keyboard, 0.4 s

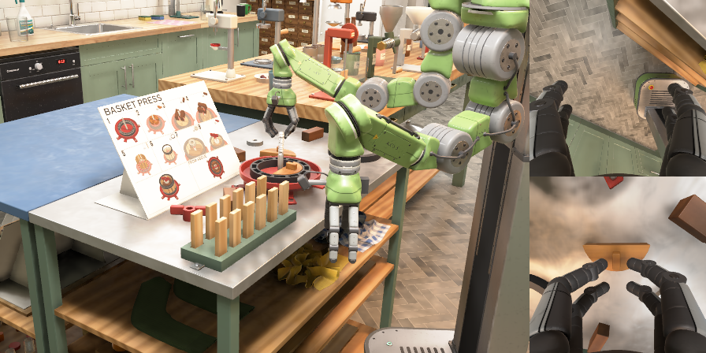R 64 546 1842, -1 100 -3, -96 0 27, 24, tips 18 -20 147, 18 20 147, -18 20 146, -18 -20 147. L 166 540 1076, 1 100 0, 3 0 100, 126, tips 18 74 147, 18 -74 147, -18 -74 147, -18 74 147. Base. Camera 630, 1 36 93, 100 -2 0

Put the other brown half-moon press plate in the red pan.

R> d2 r1 w1 L> d2 r2 w2 B 2 2 -0.7
